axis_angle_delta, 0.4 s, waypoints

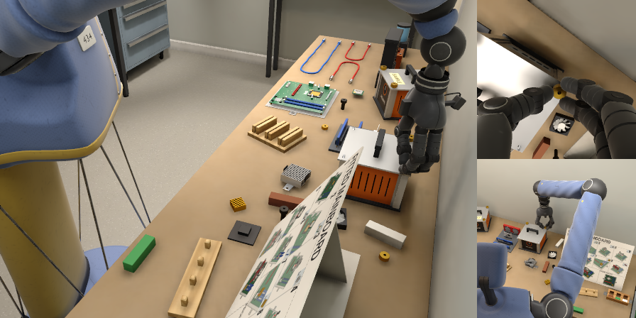R 873 -249 137, 0 0 -100, 7 -100 0, 8, tips 0 -15 176, 15 15 178, -15 15 177. Base. Camera 463 -979 662, 4 82 -57, 100 -4 1

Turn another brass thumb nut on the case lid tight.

position: 0.2 0.0 0.0; rotation: -0.01 0.00 -1.00 47.7; gripper: 0.0; thumb: 0.0 0.9 -0.3; index: 0.0 -0.8 -0.3; middle: 0.0 -0.6 -0.2
base: 0.0 0.0 0.0
